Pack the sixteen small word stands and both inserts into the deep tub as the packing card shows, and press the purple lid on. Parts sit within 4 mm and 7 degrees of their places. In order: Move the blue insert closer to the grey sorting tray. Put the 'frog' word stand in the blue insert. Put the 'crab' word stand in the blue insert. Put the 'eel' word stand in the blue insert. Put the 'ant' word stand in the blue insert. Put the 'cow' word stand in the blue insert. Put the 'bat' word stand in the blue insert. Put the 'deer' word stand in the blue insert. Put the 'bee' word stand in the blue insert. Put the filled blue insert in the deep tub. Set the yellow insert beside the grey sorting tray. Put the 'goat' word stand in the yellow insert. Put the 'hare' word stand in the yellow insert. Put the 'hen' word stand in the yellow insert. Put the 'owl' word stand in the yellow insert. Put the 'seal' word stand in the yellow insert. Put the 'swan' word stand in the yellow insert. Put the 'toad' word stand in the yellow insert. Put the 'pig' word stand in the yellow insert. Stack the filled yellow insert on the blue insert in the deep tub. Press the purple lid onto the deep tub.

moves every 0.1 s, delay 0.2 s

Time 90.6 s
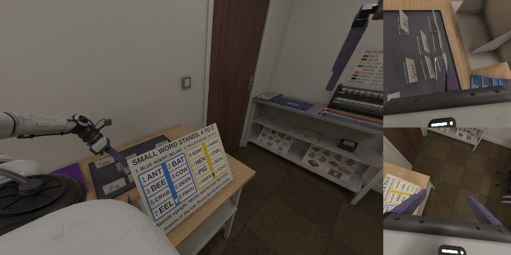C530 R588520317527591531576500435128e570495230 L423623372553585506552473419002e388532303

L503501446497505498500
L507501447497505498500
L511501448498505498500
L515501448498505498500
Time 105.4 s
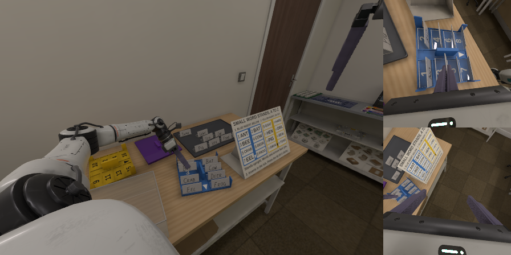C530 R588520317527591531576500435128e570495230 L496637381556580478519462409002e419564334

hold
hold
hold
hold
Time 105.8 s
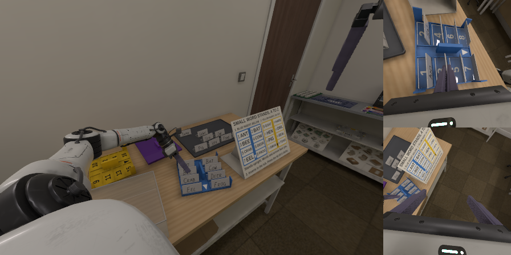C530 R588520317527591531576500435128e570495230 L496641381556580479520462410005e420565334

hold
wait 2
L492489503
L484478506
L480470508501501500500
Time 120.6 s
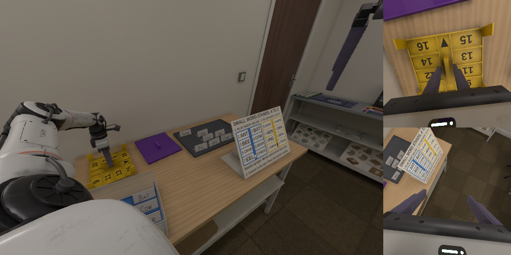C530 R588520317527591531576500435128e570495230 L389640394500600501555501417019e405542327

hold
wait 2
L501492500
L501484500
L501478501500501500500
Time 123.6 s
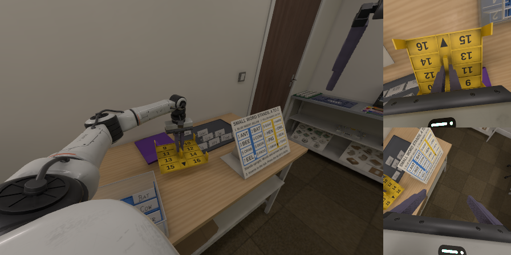C530 R588520317527591531576500435128e570495230 L486622397499600500404499471012e434556343

L538502468499523500500
L534502472499521500500
L528502477499517500500
L519501484500511500500
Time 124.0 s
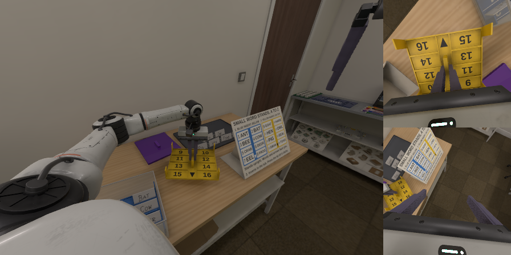C530 R588520317527591531576500435128e570495230 L503623383500600500400500507012e438558343

L512500490500507500500
L506499495
hold
L500499500500500499500
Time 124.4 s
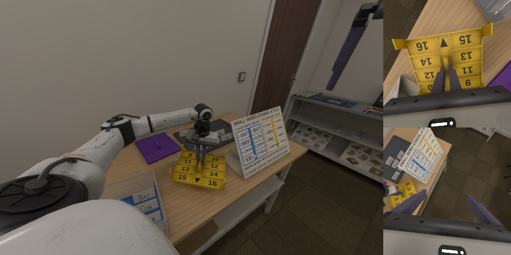C530 R588520317527591531576500435128e570495230 L511624377499600500403499523012e443560344

hold
L499499500500500500500
hold
L500503501
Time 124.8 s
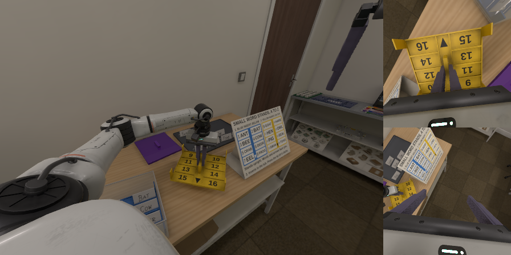C530 R588520317527591531576500435128e570495230 L511624376500600500403500523012e443560344

L501507502
L501512501
L500517501
L499520500
L500519500
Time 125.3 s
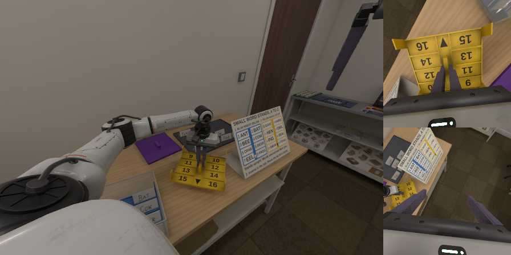C530 R588520317527591531576500435128e570495230 L511628377500600499403500522012e444561344

L500517500
L500515500
L500511500
L500507500501500500524
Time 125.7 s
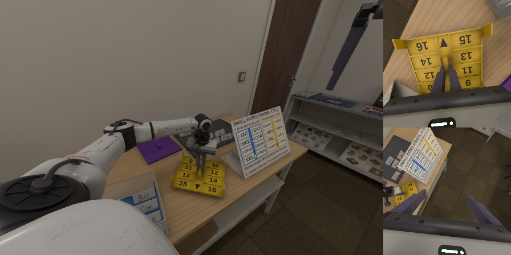C530 R588520317527591531576500435128e570495230 L511636377500600499403500523012e444564343

hold
hold
hold
hold
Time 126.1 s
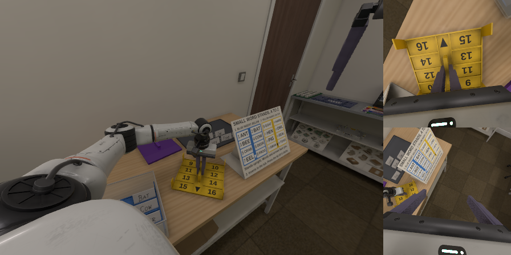C530 R588520317527591531576500435128e570495230 L511640377500600500403500523012e444565343

hold
hold
hold
L500489500
L500476500
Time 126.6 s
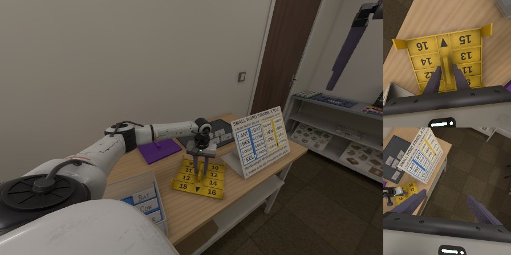C530 R588520317527591531576500435128e570495230 L511640377500600500403500522036e444565343

L498463501
L496455502
L493453504
L489453507
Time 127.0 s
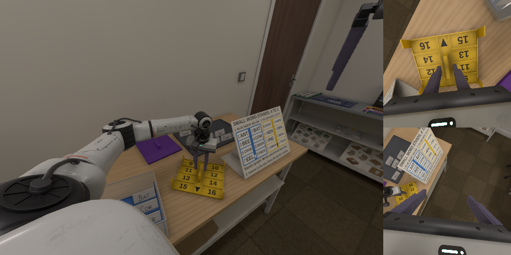C530 R588520317527591531576500435128e570495230 L511630378500600501403500522036e443561344

L487454509
L486454510499500501500
L486455510
L486455510
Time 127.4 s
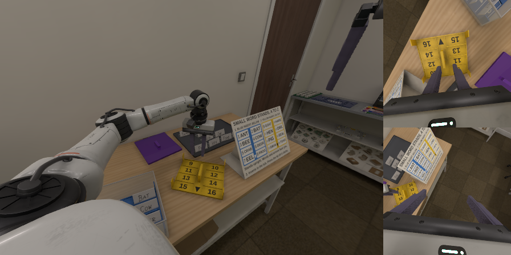C530 R588520317527591531576500435128e570495230 L506609380500600501403500523036e441555345

L486455510e501478502
Re500499500 L486455510e501473501
L485454511e502471500
L485455511e501468498
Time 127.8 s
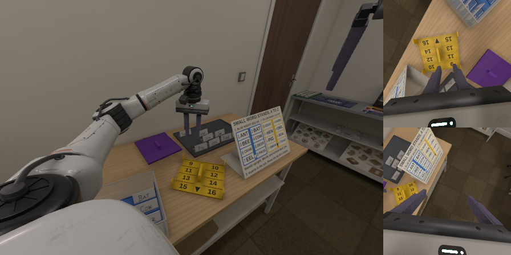C530 R588520317527591531576500435128e570495230 L500589385500600500403500523036e441547345

L486456510e501463496
L487458509e503462495
L490467507e502470494
L493479505e501480495
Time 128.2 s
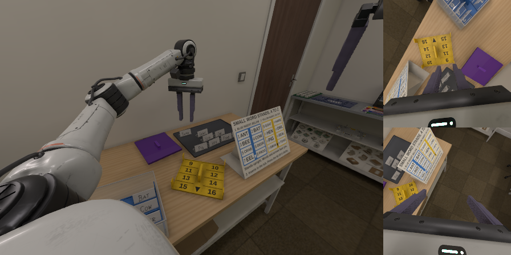C530 R588520317527591531576500435128e570495230 L493568389500600499403500523036e442532345

L497491503
L499498501
L500500500
hold
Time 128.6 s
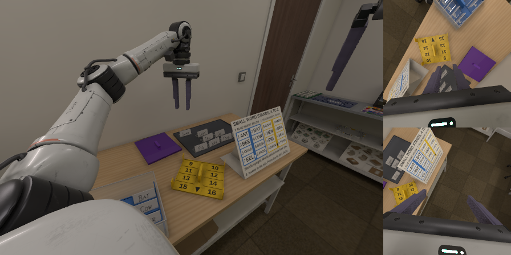C530 R588520317527591531576500435128e570495230 L490558392500600500403500523036e443523343

hold
hold
hold
L501501500
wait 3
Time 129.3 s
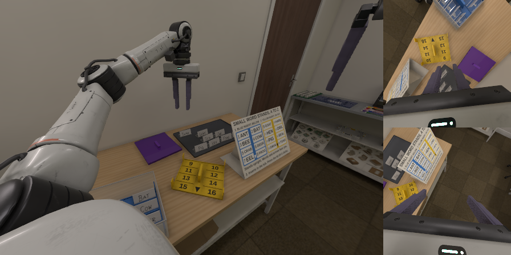C530 R588520317527591531576500435128e570495230 L490559392500600500403500523036e443523343

B503500498
B512500491
L501500500 B525500481
B537499472
L504502502 B547498464
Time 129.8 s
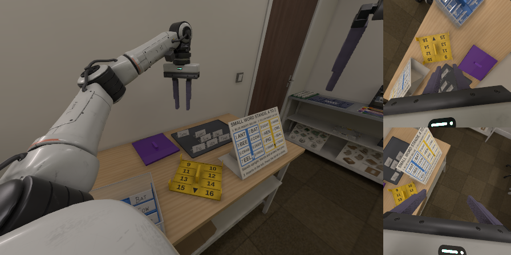C529 R588520317527591531576500435128e571495230 L491558392500600500403500523036e444523344

R503501500 B555498458
L502500500 B560498454
B562497453
B561497454
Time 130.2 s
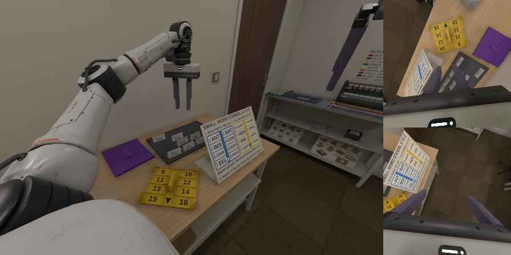C530 R589520316527591531576500435128e568495229 L491559392500600500403500523036e439523340

B557498457
B550498461
L498499499 B541498467
B531499476
